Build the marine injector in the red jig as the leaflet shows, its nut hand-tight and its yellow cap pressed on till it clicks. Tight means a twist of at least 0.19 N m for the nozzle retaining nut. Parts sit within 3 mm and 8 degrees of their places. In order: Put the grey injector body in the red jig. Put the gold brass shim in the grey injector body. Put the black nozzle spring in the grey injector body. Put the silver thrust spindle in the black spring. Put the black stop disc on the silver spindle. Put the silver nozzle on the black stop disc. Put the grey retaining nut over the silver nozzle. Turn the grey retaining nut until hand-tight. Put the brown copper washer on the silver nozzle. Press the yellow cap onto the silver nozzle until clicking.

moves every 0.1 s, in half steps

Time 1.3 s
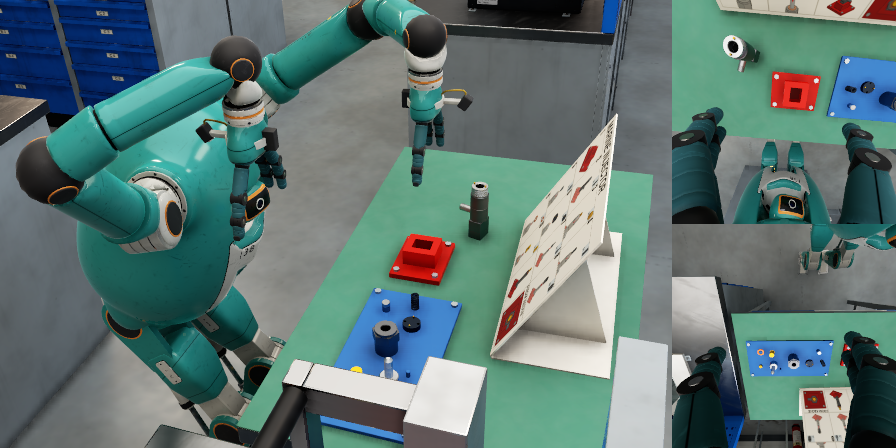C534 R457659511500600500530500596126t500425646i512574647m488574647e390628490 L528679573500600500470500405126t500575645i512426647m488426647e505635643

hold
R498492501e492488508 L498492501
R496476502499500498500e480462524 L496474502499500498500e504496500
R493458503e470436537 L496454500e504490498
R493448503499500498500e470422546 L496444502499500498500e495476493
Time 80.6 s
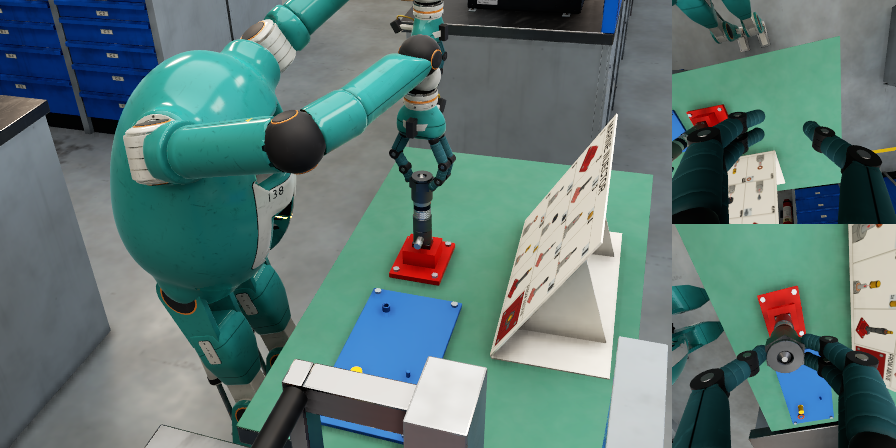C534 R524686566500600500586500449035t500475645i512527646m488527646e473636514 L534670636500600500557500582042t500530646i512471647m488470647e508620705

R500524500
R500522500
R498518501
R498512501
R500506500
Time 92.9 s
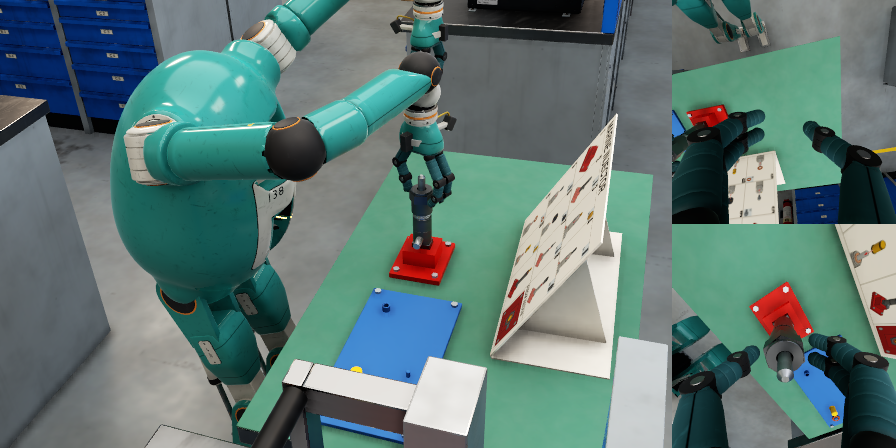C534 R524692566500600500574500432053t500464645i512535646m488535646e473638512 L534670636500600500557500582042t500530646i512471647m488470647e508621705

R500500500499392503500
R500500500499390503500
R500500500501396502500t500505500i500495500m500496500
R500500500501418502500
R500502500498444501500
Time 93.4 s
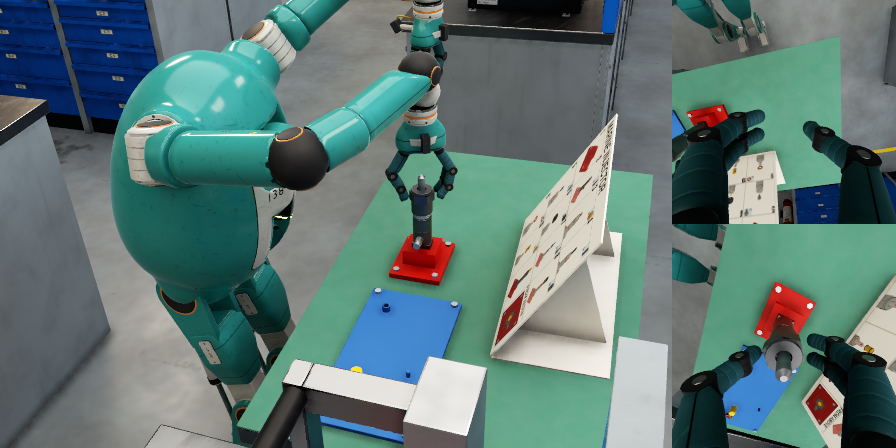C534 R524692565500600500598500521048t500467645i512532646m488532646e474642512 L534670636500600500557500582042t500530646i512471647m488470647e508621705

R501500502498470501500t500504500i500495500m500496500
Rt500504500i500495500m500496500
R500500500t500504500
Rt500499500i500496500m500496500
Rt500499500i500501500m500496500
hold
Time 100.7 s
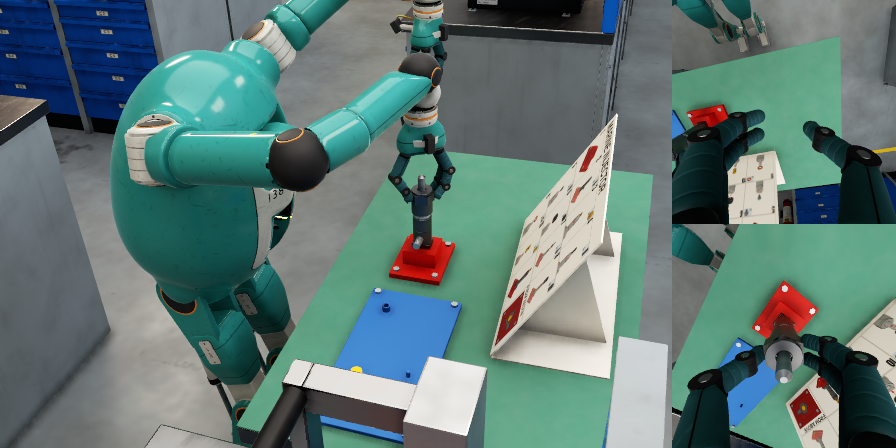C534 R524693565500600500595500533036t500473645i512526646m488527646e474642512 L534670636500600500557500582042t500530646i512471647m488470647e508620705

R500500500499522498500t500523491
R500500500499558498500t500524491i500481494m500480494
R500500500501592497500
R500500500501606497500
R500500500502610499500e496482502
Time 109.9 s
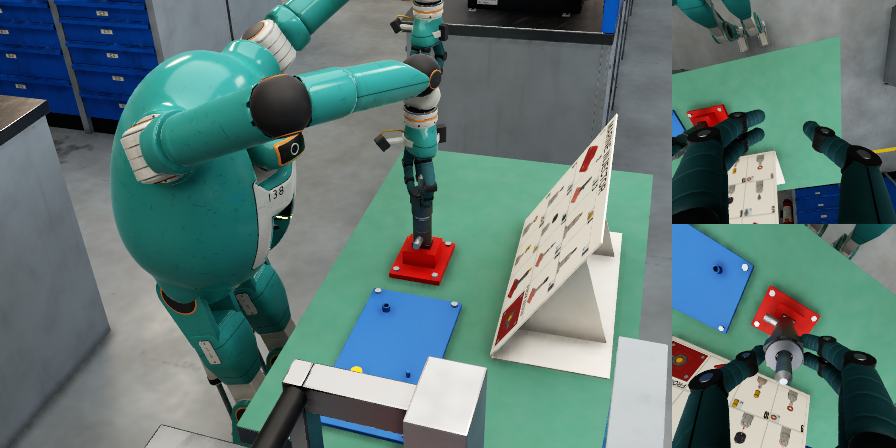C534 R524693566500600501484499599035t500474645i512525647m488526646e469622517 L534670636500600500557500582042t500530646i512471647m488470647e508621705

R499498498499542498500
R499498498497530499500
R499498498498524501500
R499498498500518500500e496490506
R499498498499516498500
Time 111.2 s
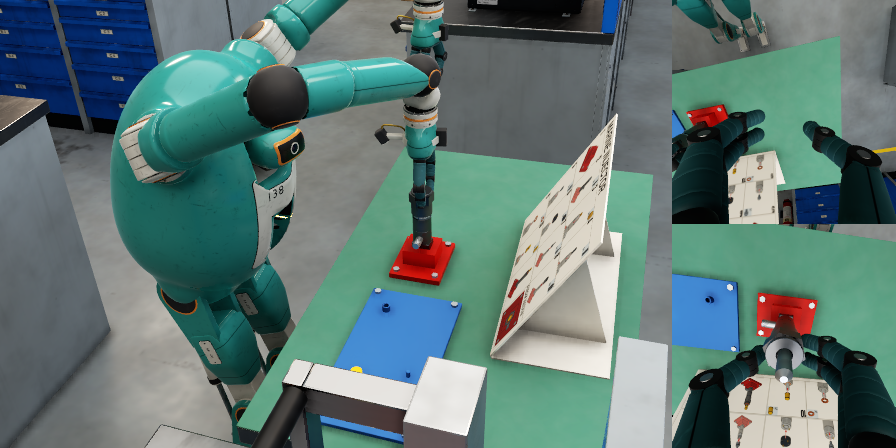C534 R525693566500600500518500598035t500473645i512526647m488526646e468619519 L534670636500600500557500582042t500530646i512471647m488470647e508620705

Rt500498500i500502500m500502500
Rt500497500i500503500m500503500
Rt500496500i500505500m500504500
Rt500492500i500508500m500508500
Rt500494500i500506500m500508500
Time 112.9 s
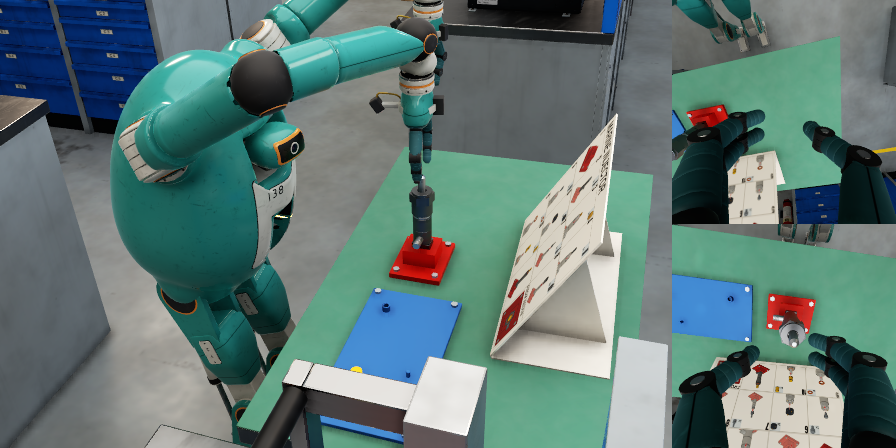C534 R522676561500600500517500599054t500464645i512535647m488535647e462613517 L534670636500600500557500582042t500530646i512471647m488470647e508620705

R461506408501488502500t500510500i500495500m500490500
R456520395498480501500t500505500i500495500m500495500
R453528394498476501500t500505500i500494500m500495500
R454534396501472502500t500503500i500494500m500496500
R457540397501468502500i500498499m500497499
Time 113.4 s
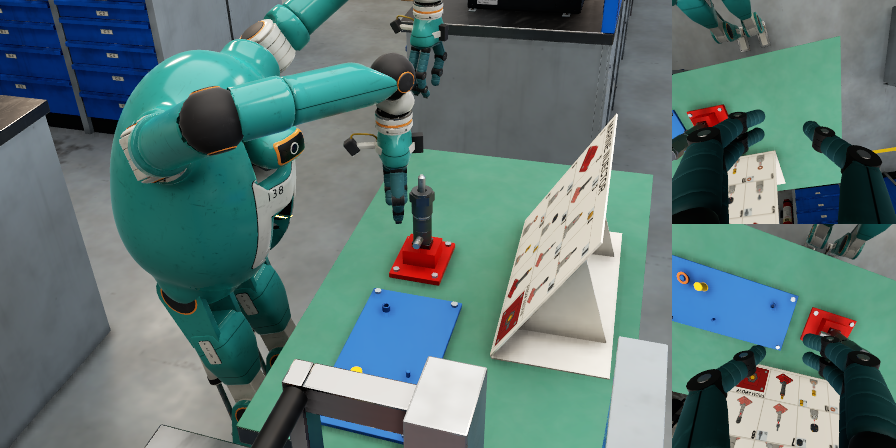C534 R510681533500600500498500600039t500472645i512528647m488528647e446618497 L534670636500600500557500582042t500530646i512471647m488470647e508620705

R457544399499468503500t500511497i500493498m500491498e434526448
R457546399499468503500t500504499i500496499m500497499
R458550400500466500500t500509498i500491499m500493499
R457554403500468500500t500495502i500502501m500503501
R457558403498470501500i500503501m500503501
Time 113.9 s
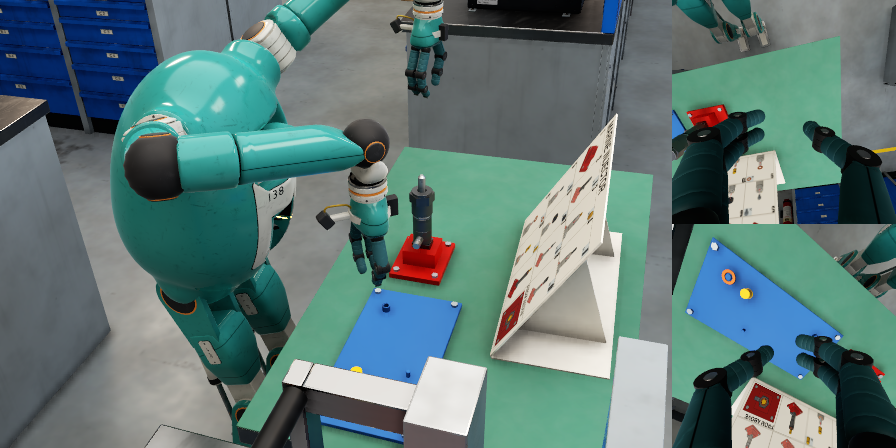C534 R498695505500600500467500595023t500480644i512520646m488521645e427628484 L534670636500600500557500582042t500530646i512471647m488470647e508621705

R460560404498474501500
R462562410501478502500
R466562419500484500500
R470558428500490500500
R476548445e481508495
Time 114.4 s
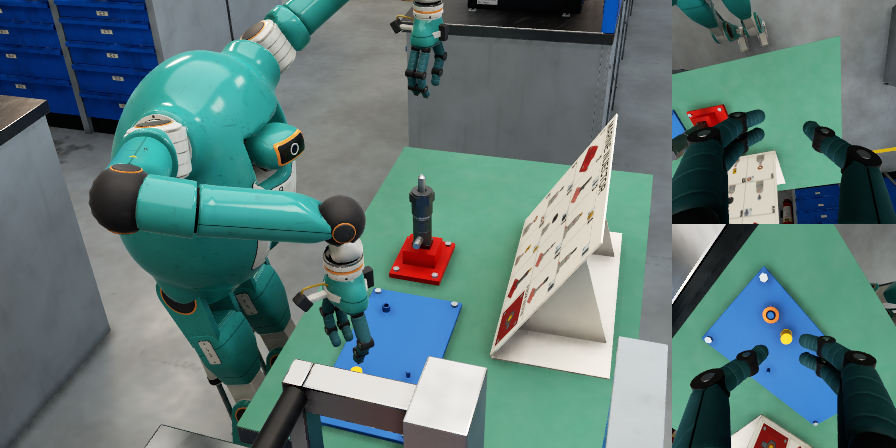C534 R488712481500600501451499587034t500474646i512525646m488525646e416636479 L534670636500600500557500582042t500530646i512471647m488470647e508621705

R482538460
R490524476
R494514487
R498506495
hold
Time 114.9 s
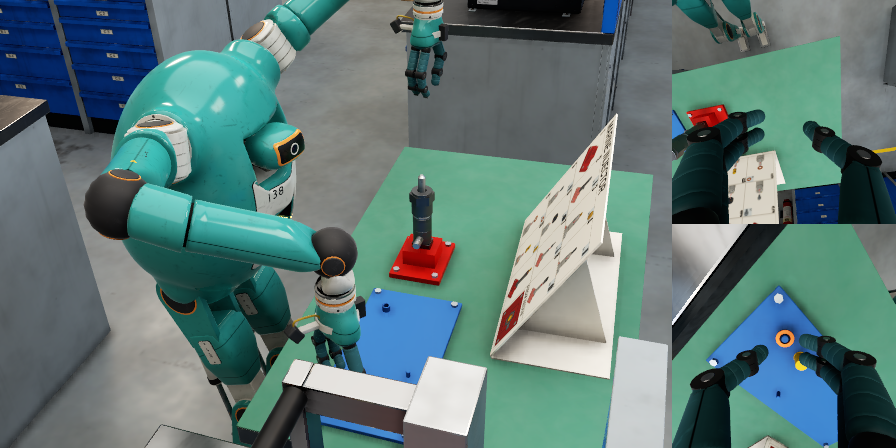C534 R485718475500600500451500587034t500474646i512525646m488525646e415637479 L534670636500600500557500582042t500530646i512471647m488470647e508621705

hold
hold
hold
R500514500
R501528502
R501536502
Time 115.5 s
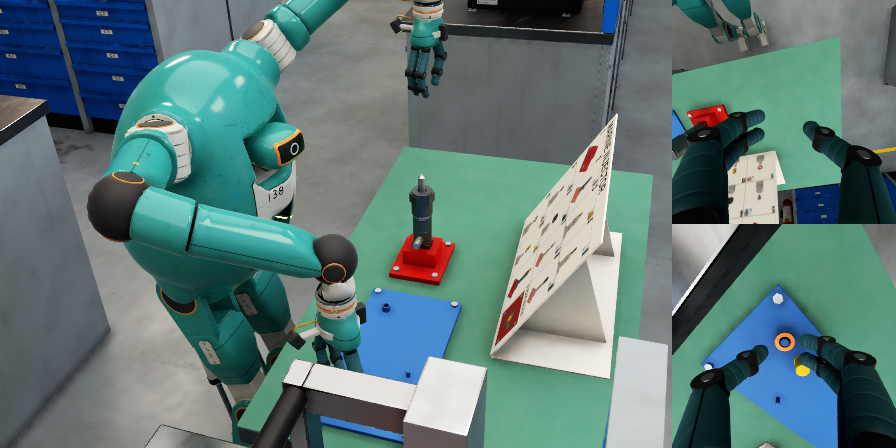C534 R485722475500600500450500587034t500474646i512525646m488525646e415638478 L534670636500600500557500582042t500530646i512471647m488470647e508621705

R500538500
R500530500
R500518500
R500508500
hold
hold
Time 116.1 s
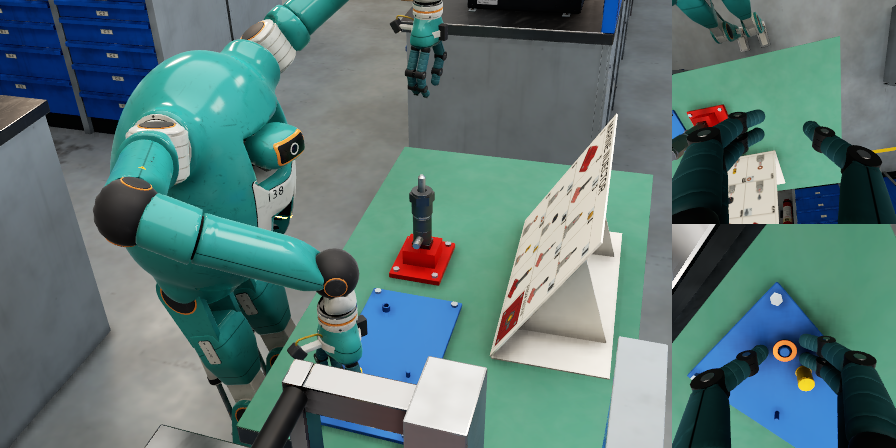C534 R485728475500600500451500587034t500474646i512525646m488525646e417640478 L534670636500600500557500582042t500530646i512471647m488470647e508620705

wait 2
R497502499
Rt500505499i500496500m500497500
Ri500495500m500496500
R497500499t500505500
Rt500504500i500495500m500496500
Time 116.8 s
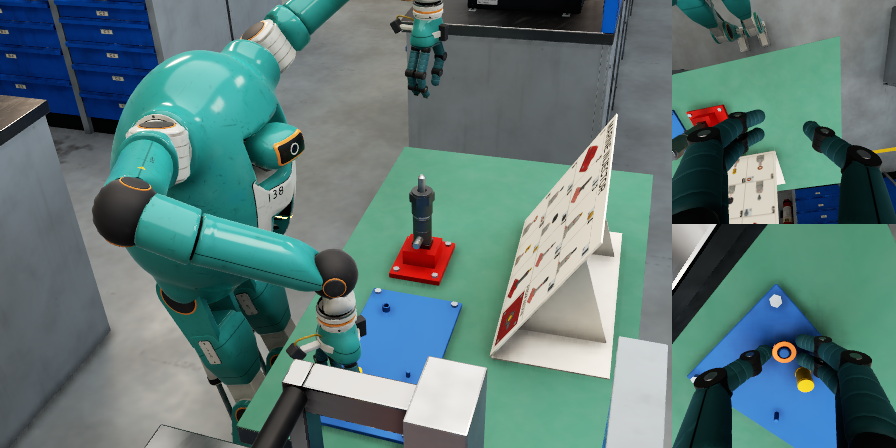C534 R485728475500600500451500587025t500479645i512520646m488521646e417640478 L534670636500600500557500582042t500530646i512471647m488470647e509621705

Rt500504500i500495500m500496500
Rt500505500m500496500
Ri500495500m500496500
Rt500501500i500499500m500499500
Rt500504498i500497499m500497499
Rt500505498
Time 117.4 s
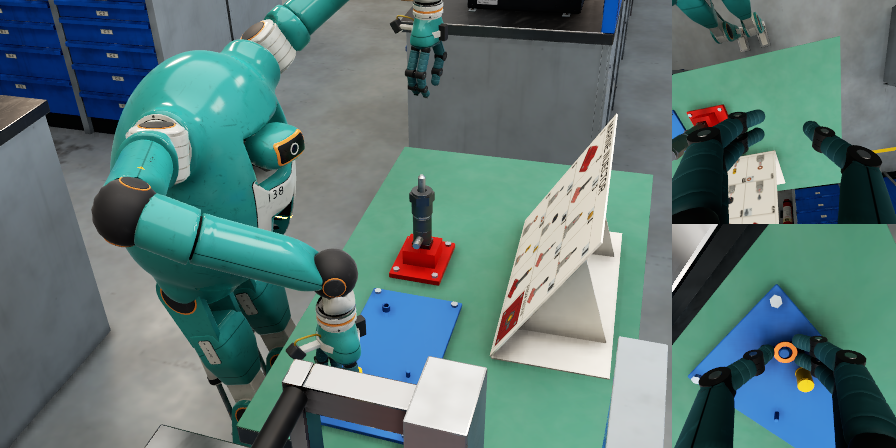C534 R485728475500600500451500587020t500481646i512517647m488519647e417640478 L534670636500600500557500582042t500530646i512471647m488470647e508620705

Rt500507498i500495499m500495499
Rt500506498i500495498
hold
hold
R502490499i500496499
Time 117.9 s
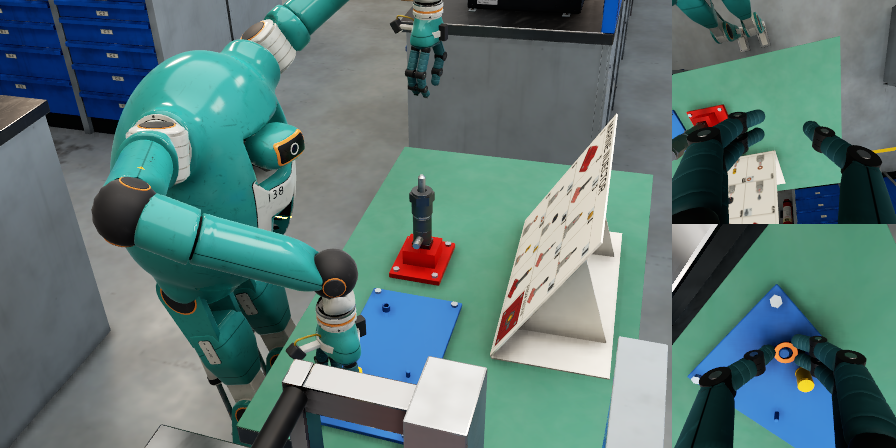C534 R485728475500600500451500587018t500482645i512516646m488519647e417640478 L534670636500600500557500582042t500530646i512471647m488470647e508621705

R501474502
R504452509
R510432524
R521422548
R530420568
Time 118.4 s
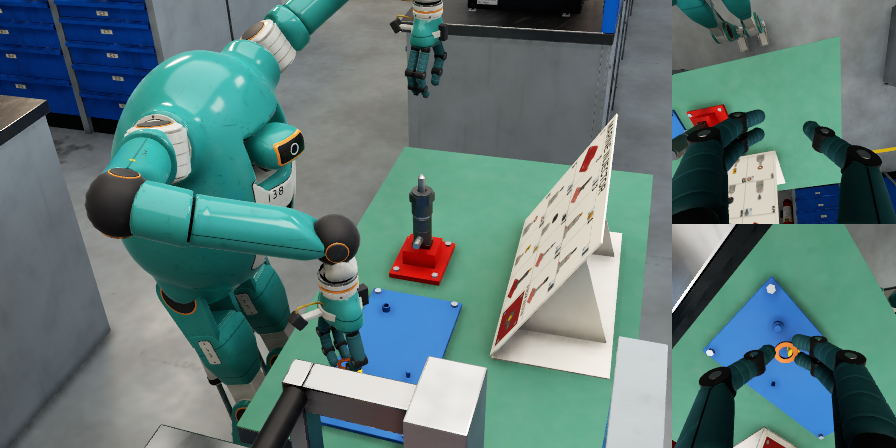C534 R487713481500600500451500587018t500482645i512517647m488519647e416636479 L534670636500600500557500582042t500530646i512471647m488470647e508620705

R535424579e531466515
R538430586500500500500
R540434590
R539440592
R541444593500500500500
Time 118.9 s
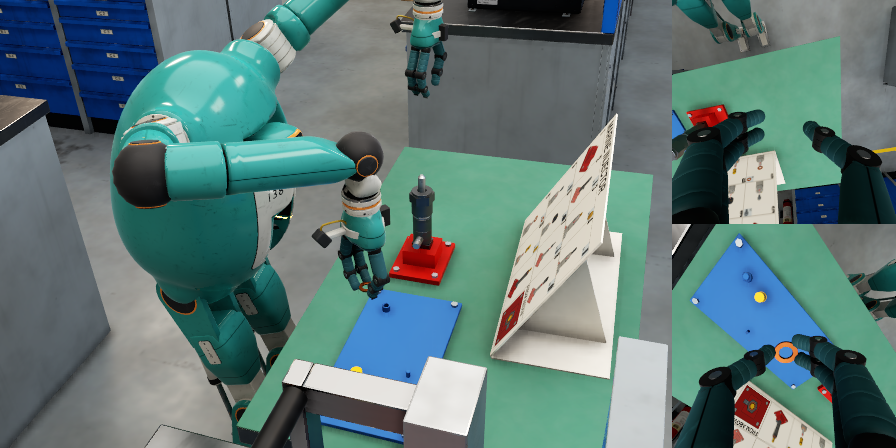C534 R498694505500600500450500587018t500482645i512517647m488519647e427627484 L534670636500600500557500582042t500530646i512471647m488470647e508620705

R542446595
R543450597
R543454597e567468547
R544458599e566464556
R543460601
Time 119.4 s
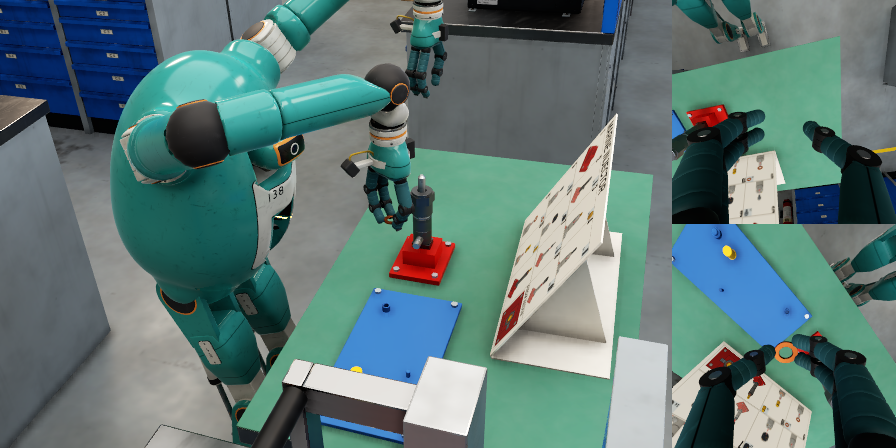C534 R510680532500600500450500587018t500482645i512517647m488519647e445619496 L534670636500600500557500582042t500530646i512471647m488470647e508620705

R543468603499500498500
R545474602
R541486593
R536498582
R526510565
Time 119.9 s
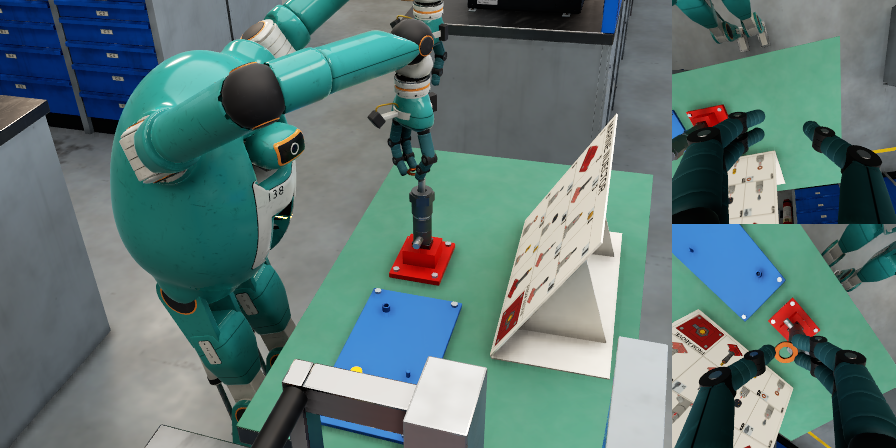C534 R521675558500600500450500587018t500482645i512517647m488519647e462615514 L534670636500600500557500582042t500530646i512471647m488470647e508620705

R519518544
R511518526t500505499m500494498
R505512511
R502506504
hold
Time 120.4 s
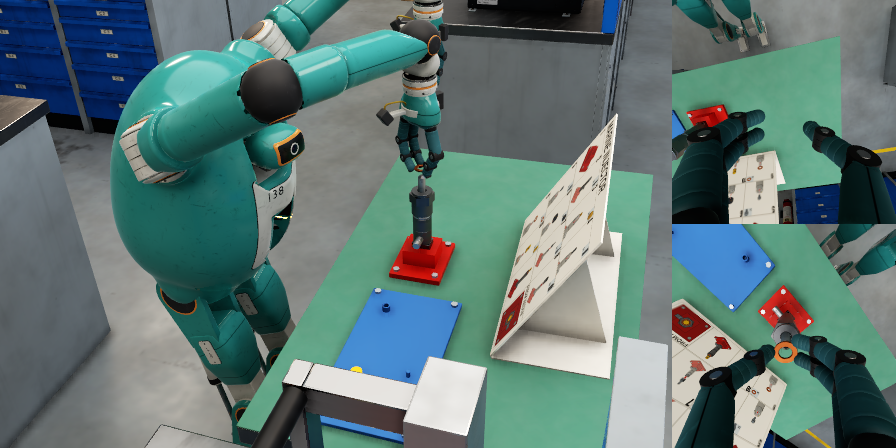C534 R524678565500600500450500587019t500482646i512516647m488518647e467617518 L534670636500600500557500582042t500530646i512471647m488470647e508620705

hold
hold
hold
R500508500
R500518500
R500524500
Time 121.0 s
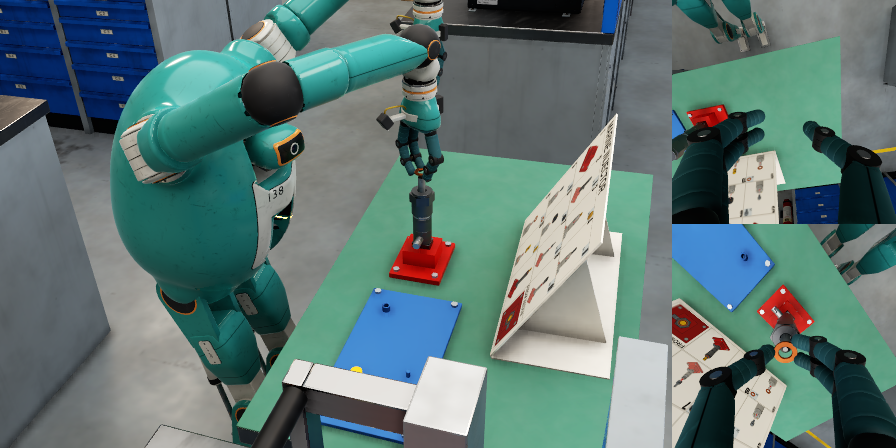C534 R524681565500600500450500587019t500482646i512516647m488518647e467617518 L534670636500600500557500582042t500530646i512471647m488470647e508620705

R500524500
R500524500
R500522500
R500520500
R500516500
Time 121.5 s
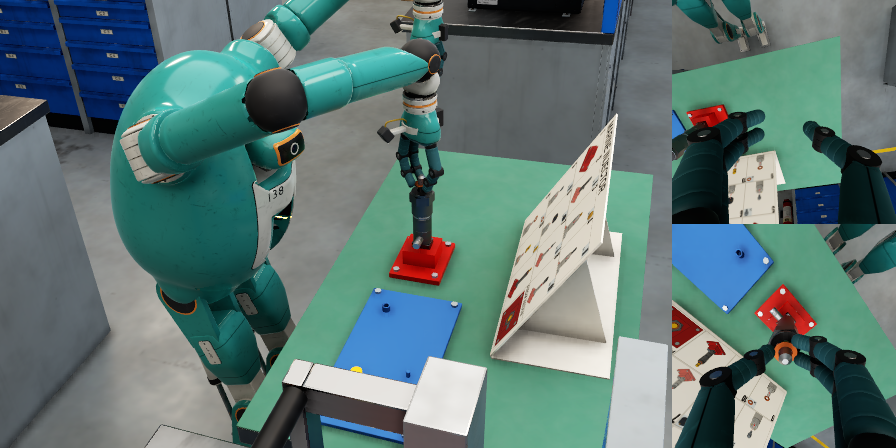C534 R524687565500600500450500587019t500482646i512516647m488518647e468620517 L534670636500600500557500582042t500530646i512471647m488470647e508620705

hold
R500502500
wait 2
Rt500503499i500498499m500498499
Rt500501500i500499500m500500501
Rt500498500i500502500m500502500
Rt500497500i500503500m500503500
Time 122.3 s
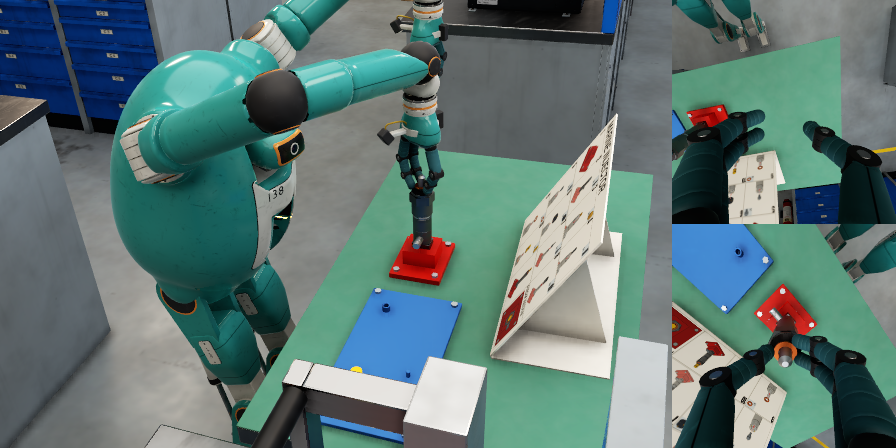C534 R524688565500600500450500587020t500480646i512517647m488519647e468620517 L534670636500600500557500582042t500530646i512471647m488470647e508620705

Rt500496500i500504500m500504500
Rt500495500i500506500m500506500
Rm500503500
hold
Rt500499499
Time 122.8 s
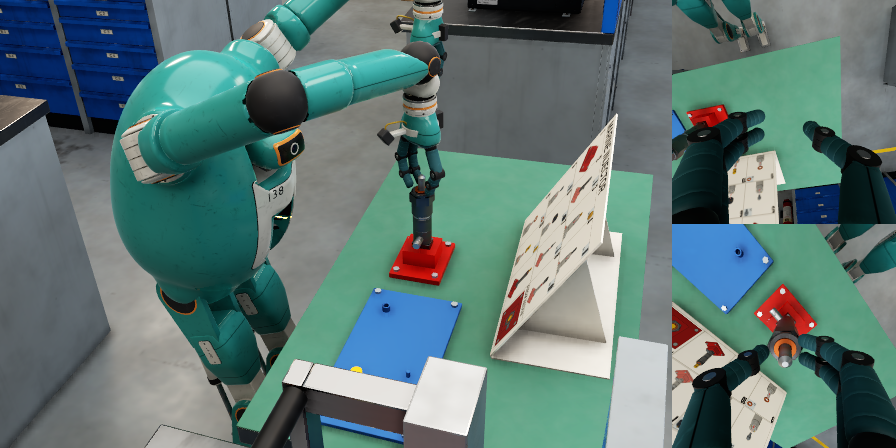C534 R524688565500600500450500587032t500475646i512524647m488524647e468620517 L534670636500600500557500582042t500530646i512471647m488470647e508620705

hold
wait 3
R500486500
R500470500
R500454500e491476509
R497448493
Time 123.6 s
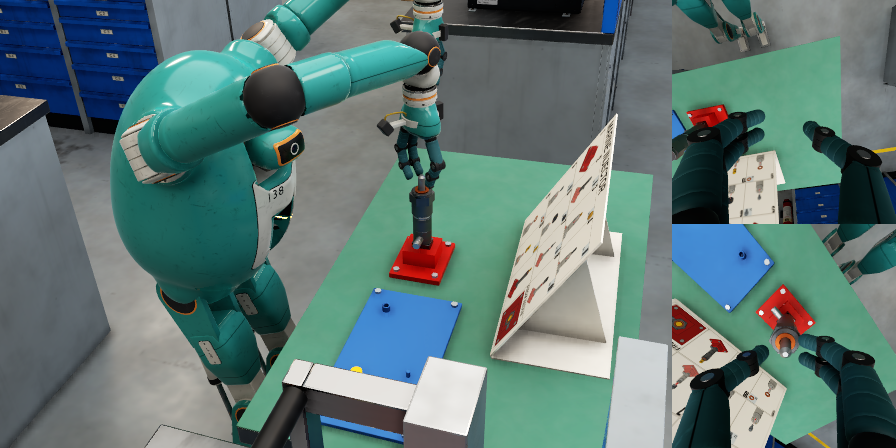C534 R524682565500600500450500587032t500475645i512524647m488524647e467617518 L534670636500600500557500582042t500530646i512471647m488470647e509621705

R488460473
R477480447t500504500i500497500m500497500
R466508417t500502499i500497499m500498499
R459528398t500505499i500495499m500495499
R457538392t500501500i500499500m500499500
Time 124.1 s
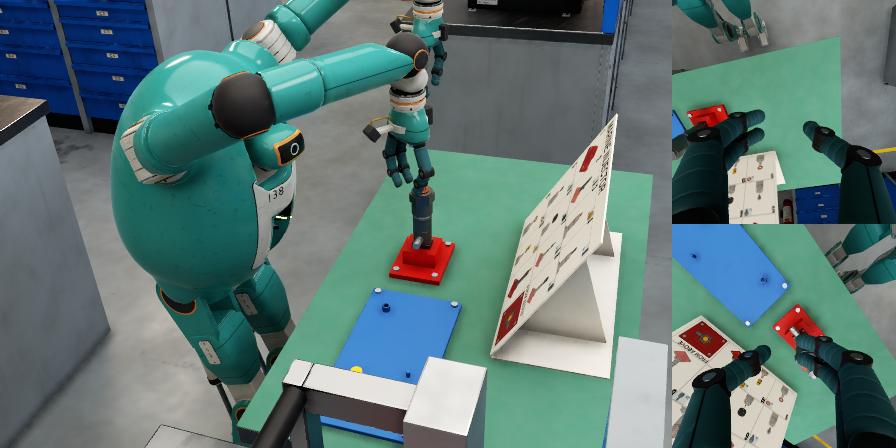C534 R517679548501600500450500587027t500477645i512521646m488522646e456617505 L534670636500600500557500582042t500530646i512471647m488470647e509621705

R455544393t500503500i500498500m500497500
R455550393t500499500i500500501m500500501
R458554394501500502500t500503499i500497499m500497499e435530446
R458558396t500499501i500501500m500501500e434526455
R457560397i500501500
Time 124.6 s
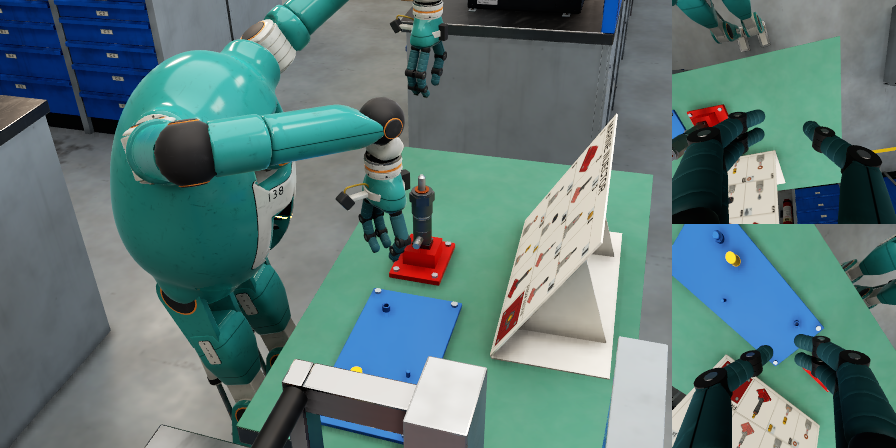C534 R505693518500600501450500587022t500480644i512519646m488519646e437625488 L534670636500600500557500582042t500530646i512471647m488470647e508620705

R457564399t500499501
R461564401
R462562410
R466560419
R474550435
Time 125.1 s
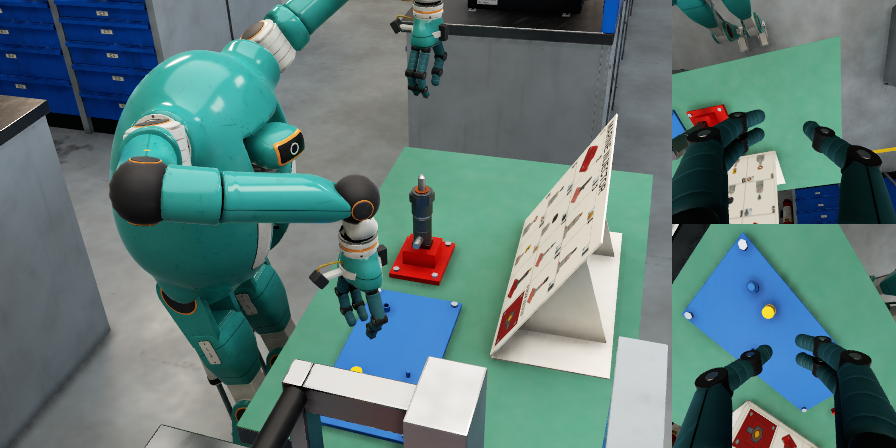C534 R494711492500600500451500587025t500478645i512520646m488520646e423634480 L534670636500600500557500582042t500530646i512471647m488470647e508620705

R482538453
R489524470
R493516484
hold
hold
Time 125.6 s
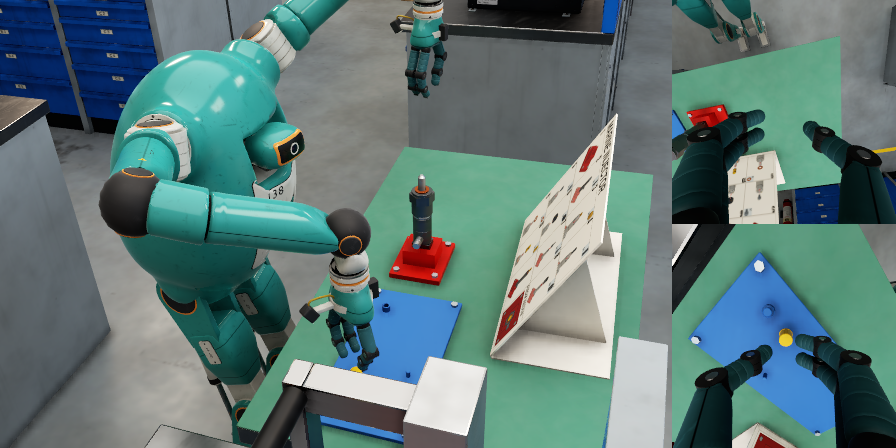C534 R491717484501600500451500587025t500478645i512520646m488520646e420637479 L534670636500600500557500582042t500530646i512471647m488470647e508620705

R500500500
hold
hold
R498510501501500502500
R498522501
R500534500e511506500
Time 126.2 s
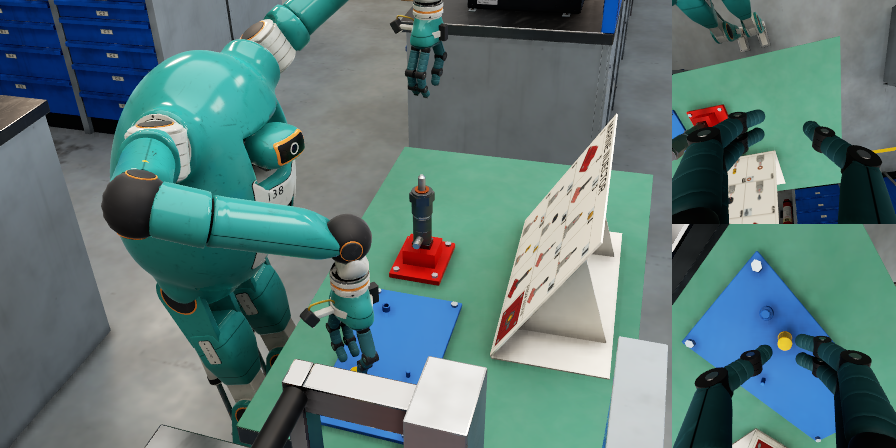C534 R490720485500600500451500587025t500478645i512520646m488521646e420638479 L534670636500600500557500582042t500530646i512471647m488470647e508620705

R500540500e511506500
R500532500e509504500
R500518500e504504500
R500506500
hold
